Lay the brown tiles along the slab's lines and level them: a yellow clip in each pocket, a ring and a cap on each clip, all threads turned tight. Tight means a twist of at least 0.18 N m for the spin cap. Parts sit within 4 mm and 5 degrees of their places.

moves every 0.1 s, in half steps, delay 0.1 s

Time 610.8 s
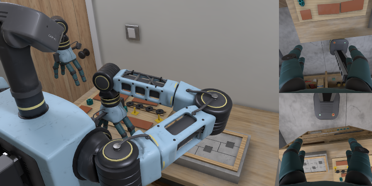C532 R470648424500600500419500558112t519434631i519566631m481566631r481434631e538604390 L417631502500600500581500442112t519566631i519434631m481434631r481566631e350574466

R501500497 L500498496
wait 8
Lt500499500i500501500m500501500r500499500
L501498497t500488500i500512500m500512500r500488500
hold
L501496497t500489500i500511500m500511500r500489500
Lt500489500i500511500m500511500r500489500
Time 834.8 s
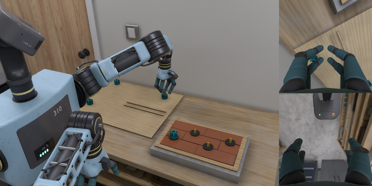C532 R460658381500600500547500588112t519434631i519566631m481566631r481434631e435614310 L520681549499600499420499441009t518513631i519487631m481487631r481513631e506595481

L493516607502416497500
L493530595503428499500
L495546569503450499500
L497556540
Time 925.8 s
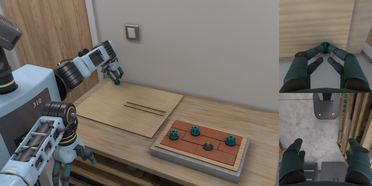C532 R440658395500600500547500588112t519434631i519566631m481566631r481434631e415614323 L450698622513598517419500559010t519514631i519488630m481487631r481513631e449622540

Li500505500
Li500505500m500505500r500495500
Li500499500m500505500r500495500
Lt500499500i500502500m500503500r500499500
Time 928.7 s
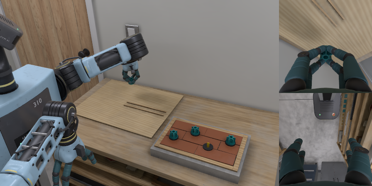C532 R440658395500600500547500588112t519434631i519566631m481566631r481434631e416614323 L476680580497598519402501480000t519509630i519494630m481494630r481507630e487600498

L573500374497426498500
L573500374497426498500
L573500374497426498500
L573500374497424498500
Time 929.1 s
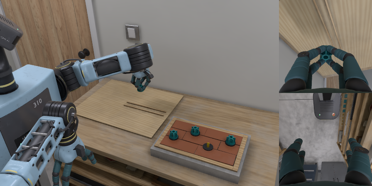C532 R440658395500600500547500588112t519434631i519566631m481566631r481434631e416614323 L490680556490598515422502437000t519509630i519494630m481494630r481507630e491602478

L573500374498424499500
L573498374498424499500e485512418
L573498374498426499500i500511495r500485492
L574498376498426496500
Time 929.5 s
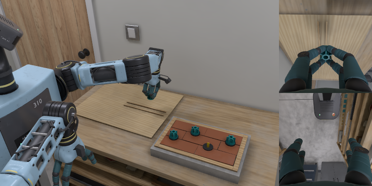C532 R440658395500600500547500588112t519434631i519566631m481566631r481434631e416614323 L501680538486598510451502413000t519509630i519494630m481494630r481507630e490606461

L574498376499426497500
L575498375499426497500
L573498374499426497500e481510452
L573498374499426497500e482504459
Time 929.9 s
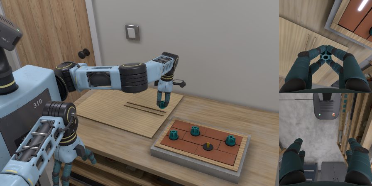C532 R440658395500600500547500588112t519434631i519566631m481566631r481434631e416614323 L516680515484599503497502400000t519509630i519494630m481494630r481507630e487608450

L573498374499424497500e482502464
L573498374499424497500e485506470
L573498374499426497500e486510473
L573498374499426497500e489508480
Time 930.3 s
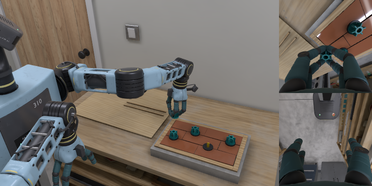C532 R440658395500600500547500588112t519434631i519566631m481566631r481434631e416614323 L528680494485599497539503408000t519509630i519494630m481494630r481507630e484609444

L573498374499426497500e494506487
L573498374501424498500
L573498374501426498500
L572498375501426498500
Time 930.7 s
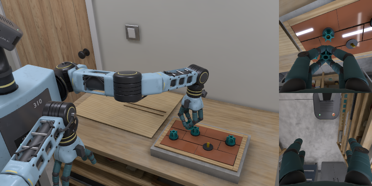C532 R440658395500600500547500588112t519434631i519566631m481566631r481434631e416614323 L541680474488599492573503432000t519509630i519494630m481494630r481507630e482610441

L569500381499430497500
L553514404499444497500
L537528432499462497500
L519526463
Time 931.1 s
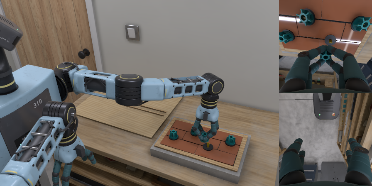C532 R440658395500600500547500588112t519434631i519566631m481566631r481434631e416614323 L552681455492599489593503463000t519509630i519494630m481494630r481507630e483614441

hold
hold
hold
hold
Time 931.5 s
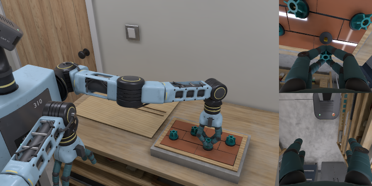C532 R440658395500600500547500588112t519434631i519566631m481566631r481434631e416614323 L554684452493599489595503468000t519509630i519494630m481494630r481507630e483616442

L503500515
L506502529
L508504537
L506506534i500510496m500516492
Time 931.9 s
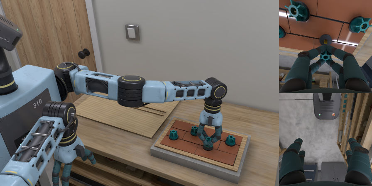C532 R440658394500600500547500588112t519434631i519566631m481566631r481434631e416614323 L555684454494599489595503468000t519509630i519494630m481494630r481507630e484617444

L503508523
L500510512
L498512503
L496512500502500501500t500495498i500507497m500512494r500488495
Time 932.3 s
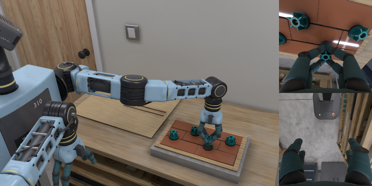C532 R440658395500600500547500588112t519434631i519566631m481566631r481434631e416614323 L556686458494599488595502468000t519509630i519494630m481494630r481507630e486618447

L496508500t500498499i500502499m500504498r500496498
Lt500501500i500499500m500499500r500501500
Lt500503500i500497500m500497500r500503500
Lt500504500i500496500m500496500r500504500
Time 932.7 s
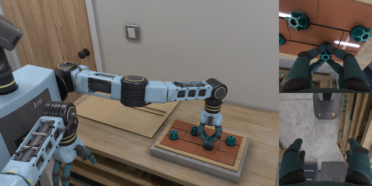C532 R440658395500600500547500588112t519434631i519566631m481566631r481434631e416614323 L556687458493599489595503468000t519510630i519493631m481492630r481509631e486619447

L498500499
Li500497500
Lt500502500
L496498500501500498500t500499500i500498500
